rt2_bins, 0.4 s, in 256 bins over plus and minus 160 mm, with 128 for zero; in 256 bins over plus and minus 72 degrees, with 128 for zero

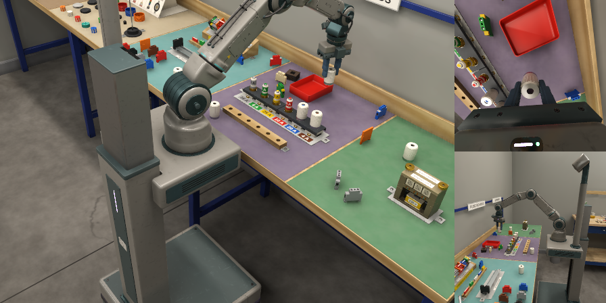R 670 -43 154, 1 0 -100, 95 -31 1, 36. Base. Camera -608 -948 968, 52 59 -62, 77 -64 3

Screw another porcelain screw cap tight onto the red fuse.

0 63 144 128 127 128 212 194 128 128 128
